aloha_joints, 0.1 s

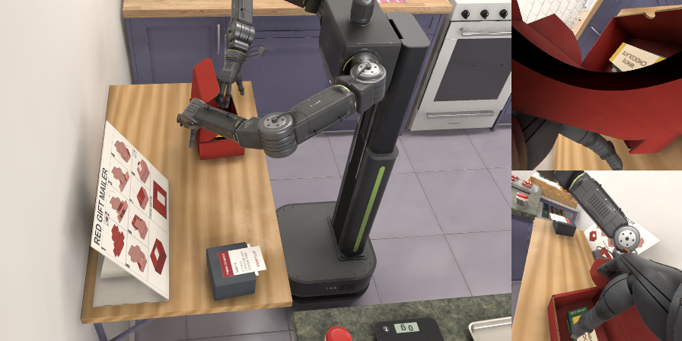R joints 104 35 -109 121 70 -32 52, 428 39 194, -11 26 -96, 62 77 13, 81, tips 13 -10 103, 17 88 105, 3 89 105, -10 90 102, -24 87 86. L joints 81 33 -99 80 109 -41 -55, 572 60 65, 17 -1 -99, -5 100 -2, 81, tips 12 15 100, 18 -89 104, 3 -90 105, -11 -90 102, -24 -88 86. Torso joints 819. Base. Camera 565 1305 1200, -12 -68 -72, -99 12 5
[1.406, 0.571, -1.724, 1.401, 1.898, -0.722, -0.962, 1.00, 0.012, 0.015, 0.100, 0.018, -0.089, 0.104, 0.003, -0.090, 0.105, -0.011, -0.090, 0.102, -0.024, -0.088, 0.086, 1.816, 0.610, -1.906, 2.114, 1.221, -0.552, 0.914, 1.00, 0.013, -0.010, 0.103, 0.017, 0.088, 0.105, 0.003, 0.089, 0.105, -0.010, 0.090, 0.102, -0.024, 0.087, 0.086, 0.819, 0.000, 0.000, 0.000]

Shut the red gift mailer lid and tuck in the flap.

[1.401, 0.700, -1.673, 1.458, 1.948, -0.760, -1.015, 1.00, 0.012, 0.013, 0.102, 0.019, -0.090, 0.104, 0.003, -0.090, 0.105, -0.011, -0.089, 0.102, -0.024, -0.088, 0.086, 1.816, 0.609, -1.907, 2.114, 1.223, -0.552, 0.912, 1.00, 0.013, -0.010, 0.103, 0.018, 0.089, 0.104, 0.004, 0.089, 0.105, -0.010, 0.090, 0.102, -0.024, 0.089, 0.086, 0.819, 0.000, 0.000, 0.000]
